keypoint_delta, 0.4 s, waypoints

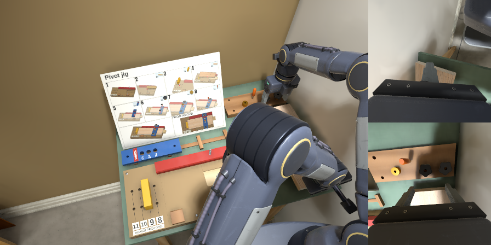R 328 732 614, 0 100 0, 97 0 23, 80. L 407 725 256, 45 89 10, -86 46 -21, 0. Base. Camera 1673, -3 82 57, 100 4 0

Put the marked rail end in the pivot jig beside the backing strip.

R500500500 L502501501496502499504497501 B500500500
